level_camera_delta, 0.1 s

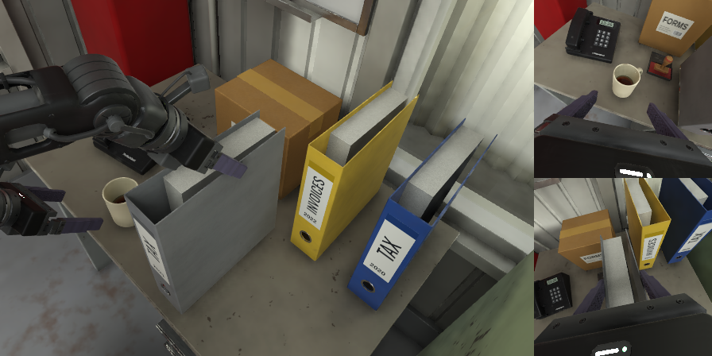R -50 466 447, 42 79 45, 73 0 -68, 72. L -351 661 470, 38 75 54, 82 0 -57, 106. Camera 1486, 4 75 65, 100 -5 0

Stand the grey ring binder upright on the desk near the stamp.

R504509503500500500490 L500500500500500500500
